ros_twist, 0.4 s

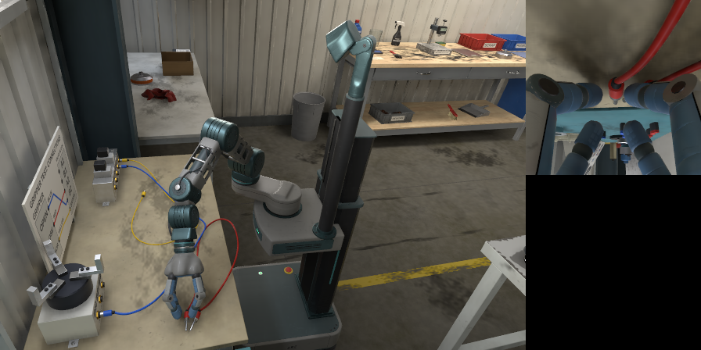R 447 438 36, 3 69 -72, -68 54 49, 36, tips 0 -27 158, 27 0 158, 0 27 158, -28 0 158. Base. Camera 416 1074 928, -20 -80 -56, -98 19 7

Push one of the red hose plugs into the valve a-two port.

twist: {linear: {x: -0.006, y: 0.001, z: -0.030}, angular: {x: 0.00, y: 0.00, z: 0.00}}
gripper: {position: 0.035}
thumb: {thumb_x: 0.000, thumb_y: 0.000, thumb_z: 0.000}
index: {index_x: 0.000, index_y: 0.000, index_z: 0.000}
middle: {middle_x: 0.000, middle_y: 0.000, middle_z: 0.000}
ring: {ring_x: 0.000, ring_y: 0.000, ring_z: 0.000}
cmd_vel: {linear: {x: 0.000, y: 0.000}, angular: {z: 0.000}}
